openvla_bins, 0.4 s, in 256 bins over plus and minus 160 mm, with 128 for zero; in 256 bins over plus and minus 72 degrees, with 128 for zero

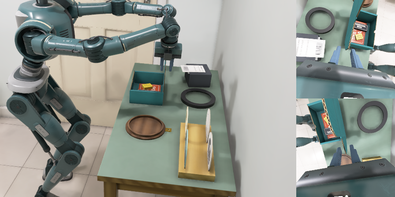R 79 -133 1497, -4 70 72, 100 8 -1, 26. L 93 -244 1765, -8 99 -8, -100 -7 2, 31. Base. Camera 858, 5 -86 -51

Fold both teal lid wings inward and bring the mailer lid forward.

125 146 142 128 129 128 36 124 152 124 128 129 128 37 128 128 128
